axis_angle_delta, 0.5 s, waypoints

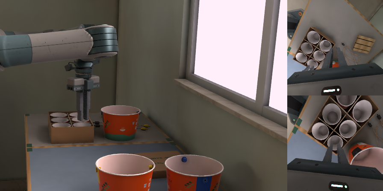R 490 31 98, 1 0 -100, 87 50 1, 18. L 533 242 167, 0 0 -100, 71 70 0, 18. Base. Camera 246 -1674 557, 27 94 -21, 96 -27 5

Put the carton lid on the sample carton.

right position: 1.4 -1.9 2.6; rotation: -0.05 0.90 -0.44 0.2
left position: 0.0 0.0 0.0
base: 0.0 0.0 0.0
